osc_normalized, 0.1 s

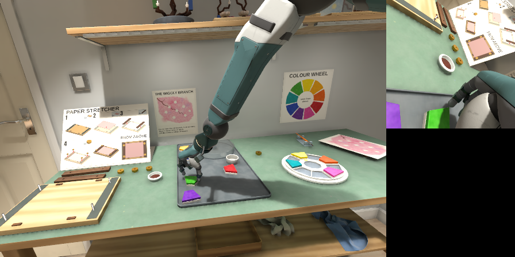R 695 127 41, 4 -9 -100, 95 30 1, 37, tips 15 11 125, 15 82 126, 6 43 74. Base. Camera 212 423 406, 79 -53 -31, -57 -82 -6

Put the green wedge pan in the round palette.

[0.004, -0.008, -0.002, 0.143, 0.022, -0.200, 0.25, 0.000, 0.000, 0.000, 0.000, 0.000, 0.000, 0.000, 0.000, 0.000, 0.000, 0.000, 0.000]
